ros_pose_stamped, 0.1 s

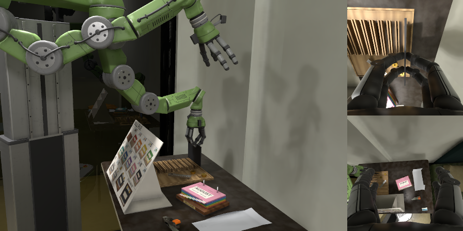R 464 405 563, 23 50 -83, 87 -48 -5, 126, tips 18 -74 147, 18 74 147, -18 74 147, -18 -74 147. L 155 675 139, 0 1 -100, 44 90 1, 0, tips 18 6 146, 18 -7 146, -18 -6 146, -18 7 146. Base. Camera 1063 -484 578, -66 72 -20, 73 68 2
right_pose: {position: {x: 0.4642, y: 0.4050, z: 0.5634}, orientation: {x: -0.829, y: -0.480, z: -0.235, w: 0.166}}
right_gripper: {position: 0.1261}
right_thumb: {thumb_x: 0.0184, thumb_y: -0.0739, thumb_z: 0.1467}
right_index: {index_x: 0.0184, index_y: 0.0737, index_z: 0.1467}
right_middle: {middle_x: -0.0184, middle_y: 0.0737, middle_z: 0.1467}
right_ring: {ring_x: -0.0184, ring_y: -0.0737, ring_z: 0.1467}
left_pose: {position: {x: 0.1552, y: 0.6748, z: 0.1386}, orientation: {x: -0.228, y: -0.974, z: -0.006, w: 0.001}}
left_gripper: {position: 0.0000}
left_thumb: {thumb_x: 0.0184, thumb_y: 0.0061, thumb_z: 0.1455}
left_index: {index_x: 0.0184, index_y: -0.0069, index_z: 0.1456}
left_middle: {middle_x: -0.0184, middle_y: -0.0063, middle_z: 0.1462}
left_ring: {ring_x: -0.0184, ring_y: 0.0067, ring_z: 0.1457}
base: {forward: 0.0000, left: 0.0000, turn_left: 0.000}

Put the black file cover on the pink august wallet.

right_pose: {position: {x: 0.4645, y: 0.4048, z: 0.5634}, orientation: {x: -0.829, y: -0.480, z: -0.235, w: 0.166}}
right_thumb: {thumb_x: 0.0184, thumb_y: -0.0738, thumb_z: 0.1467}
right_index: {index_x: 0.0184, index_y: 0.0736, index_z: 0.1467}
right_middle: {middle_x: -0.0184, middle_y: 0.0736, middle_z: 0.1467}
right_ring: {ring_x: -0.0184, ring_y: -0.0736, ring_z: 0.1467}
left_pose: {position: {x: 0.1999, y: 0.6499, z: 0.1549}, orientation: {x: -0.229, y: -0.973, z: -0.025, w: -0.005}}
left_thumb: {thumb_x: 0.0184, thumb_y: -0.0176, thumb_z: 0.1306}
left_index: {index_x: 0.0184, index_y: 0.0271, index_z: 0.1226}
left_middle: {middle_x: -0.0184, middle_y: 0.0296, middle_z: 0.1210}
left_ring: {ring_x: -0.0184, ring_y: -0.0273, ring_z: 0.1226}
base: {forward: -0.0001, left: 0.0000, turn_left: 0.000}
